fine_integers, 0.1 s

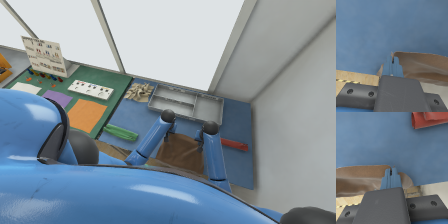R 384 -102 114, 0 0 -100, 0 -100 0, 3. L 385 108 116, 0 0 -100, 0 -100 0, 3. Base. Camera 95 20 896, 49 15 -86, 29 -96 0
38420,-10227,11436,31401,-37,7,265,38546,10815,11554,-31409,-29,18,260,0,0,0

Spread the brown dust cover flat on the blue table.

40649,-10222,10412,31398,-47,66,67,40768,10878,10562,-31421,-39,-20,0,9,-15,-2
